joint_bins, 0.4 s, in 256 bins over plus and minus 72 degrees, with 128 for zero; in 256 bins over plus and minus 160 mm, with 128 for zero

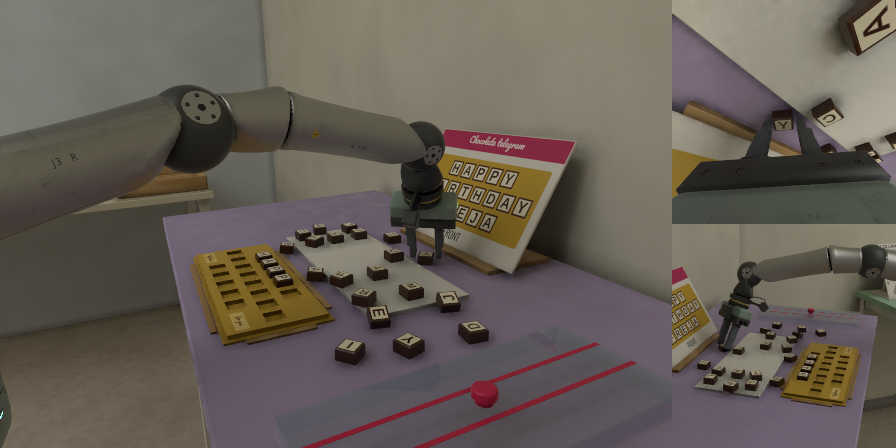R joints -29 73 -35 37 53 60 130, 785 300 26, 26 31 -91, -77 64 0, 36. Torso joints 513. Camera 325 -421 322, 35 90 -27, 93 -38 -4

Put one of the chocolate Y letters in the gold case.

128 128 128 129 128 128 128 55 128
